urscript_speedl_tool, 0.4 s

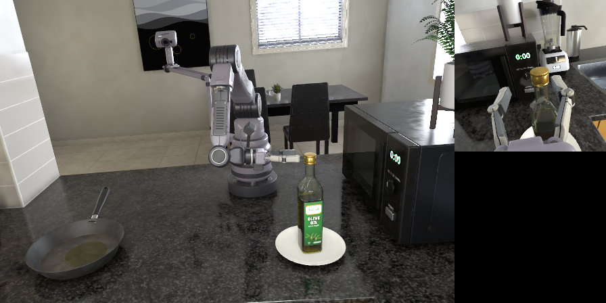R 153 332 875, 100 4 -4, -3 -12 -99, 60. Camera 1522, -3 33 94, 100 8 0

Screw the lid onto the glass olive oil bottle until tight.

speedl(in_tool([0.062, 0.029, 0.022, 0.52, -1.14, -0.33]), a=5)
rq_move(88)
